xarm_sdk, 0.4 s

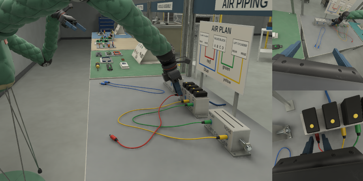R 827 -602 61, 34 -13 -93, -36 -93 0, 28. L 578 61 319, 53 -66 -53, -72 -69 13, 110. Camera 102 -1423 434, 48 81 -32, 86 -51 0
right.set_servo_cartesian([826.9, -601.8, 60.9, 179.9, -21.2, -21.0])
right.set_gripper_position(218)
left.set_servo_cartesian([577.8, 60.6, 319.3, 166.0, -56.7, -34.5])
left.set_gripper_position(850)

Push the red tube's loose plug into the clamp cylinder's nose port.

right.set_servo_cartesian([778.3, -615.2, 98.9, 173.0, -21.3, -10.2])
left.set_servo_cartesian([576.9, 60.7, 319.7, 166.1, -56.6, -34.5])
